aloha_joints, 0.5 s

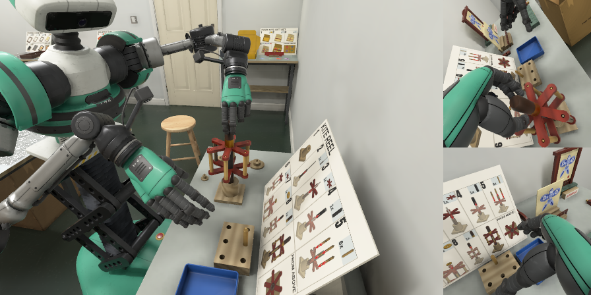R joints 28 43 -14 133 -154 85 -89, 525 -193 225, 42 51 -75, 77 -64 -1, 96, tips 15 -12 123, 21 106 124, 4 106 125, -13 107 122, -28 104 102. L joints 111 45 -94 99 112 -59 -20, 511 56 249, -1 1 -100, -32 95 2, 30, tips 15 -24 124, 24 -69 125, 6 -70 125, -10 -40 66, -21 -39 59. Torso joints 220. Base. Camera 722 -513 549, -33 79 -52, 93 37 -3
[1.937, 0.778, -1.641, 1.722, 1.946, -1.030, -0.357, 0.31, 0.015, -0.024, 0.124, 0.024, -0.069, 0.125, 0.006, -0.070, 0.125, -0.010, -0.040, 0.066, -0.021, -0.039, 0.059, 0.488, 0.750, -0.236, 2.321, -2.687, 1.486, -1.553, 1.00, 0.015, -0.012, 0.123, 0.021, 0.106, 0.124, 0.004, 0.106, 0.125, -0.013, 0.107, 0.122, -0.028, 0.104, 0.102, 0.220, 0.000, 0.000, 0.000]

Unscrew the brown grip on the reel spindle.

[1.790, 0.556, -1.468, 1.332, 2.194, -1.483, -1.189, 0.19, 0.015, -0.031, 0.124, 0.024, -0.065, 0.125, 0.006, -0.063, 0.125, -0.010, -0.040, 0.066, -0.021, -0.039, 0.059, 0.488, 0.750, -0.238, 2.322, -2.689, 1.487, -1.552, 1.00, 0.015, -0.012, 0.123, 0.021, 0.106, 0.124, 0.004, 0.106, 0.125, -0.013, 0.107, 0.122, -0.028, 0.104, 0.102, 0.220, 0.000, 0.000, 0.000]
